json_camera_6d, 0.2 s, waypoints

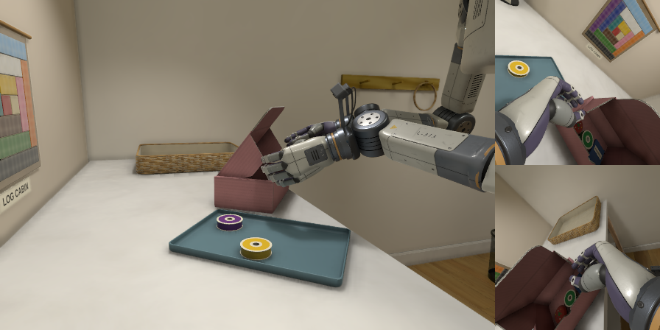R 129 -69 917, -89 39 -23, -27 -6 96, 13, tips 14 33 125, 21 61 125, 4 61 125, -13 61 121, -28 63 109. L 54 -11 709, -56 13 81, 74 -36 57, 11, tips 14 -34 124, 22 -59 125, 4 -61 125, -13 -60 121, -28 -62 109. Base. Camera 265, 1 -98 -20
{"right": {"position": [0.129, -0.069, 0.917], "rotation": [-0.359, -0.919, -0.163, -0.272, -0.064, 0.960], "gripper": 0.013, "thumb": [0.014, 0.033, 0.125], "index": [0.021, 0.061, 0.125], "middle": [0.004, 0.061, 0.125], "ring": [-0.013, 0.061, 0.121], "little": [-0.028, 0.063, 0.109]}, "left": {"position": [0.054, -0.011, 0.709], "rotation": [-0.370, -0.923, -0.105, 0.738, -0.360, 0.571], "gripper": 0.011, "thumb": [0.014, -0.034, 0.124], "index": [0.022, -0.059, 0.125], "middle": [0.004, -0.061, 0.125], "ring": [-0.013, -0.060, 0.121], "little": [-0.028, -0.062, 0.109]}, "base": [0.000, 0.000, 0.000]}

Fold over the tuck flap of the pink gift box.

{"right": {"position": [0.131, -0.086, 0.896], "rotation": [-0.379, -0.865, -0.327, -0.320, -0.209, 0.924], "gripper": 0.013, "thumb": [0.014, 0.032, 0.125], "index": [0.021, 0.060, 0.125], "middle": [0.004, 0.061, 0.125], "ring": [-0.013, 0.062, 0.121], "little": [-0.028, 0.062, 0.109]}, "left": {"position": [0.025, -0.004, 0.691], "rotation": [-0.387, -0.920, -0.056, 0.811, -0.369, 0.453], "gripper": 0.003, "thumb": [0.016, -0.040, 0.123], "index": [0.021, -0.056, 0.125], "middle": [0.004, -0.058, 0.125], "ring": [-0.013, -0.057, 0.122], "little": [-0.028, -0.059, 0.109]}, "base": [0.000, 0.000, 0.000]}
